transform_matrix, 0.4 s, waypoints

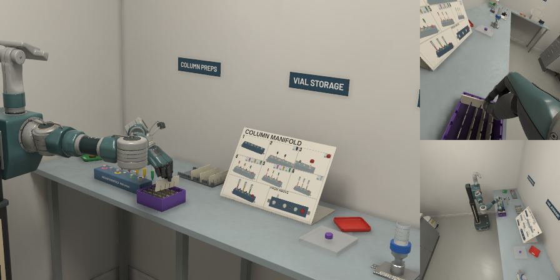R 398 -429 951, 27 -6 -96, -24 -97 -1, 0, tips 15 39 124, 17 52 126, 6 44 67, -10 41 59, -22 40 54. Base. Camera -1134 -1576 1633, 82 51 -27, 54 -84 3
matrix: 0.933 -0.235 0.274 0.398 -0.227 -0.972 -0.061 -0.429 0.280 -0.005 -0.960 0.951; gripper: 0.000; thumb: 0.015 0.039 0.124; index: 0.017 0.052 0.126; middle: 0.006 0.044 0.067; ring: -0.010 0.041 0.059; little: -0.022 0.040 0.054
base: 0.000 0.000 0.000

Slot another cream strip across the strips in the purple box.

matrix: 0.934 -0.235 0.270 0.399 -0.221 -0.972 -0.084 -0.429 0.282 0.019 -0.959 0.947; thumb: 0.016 0.045 0.122; index: 0.017 0.047 0.124; little: -0.021 0.040 0.054
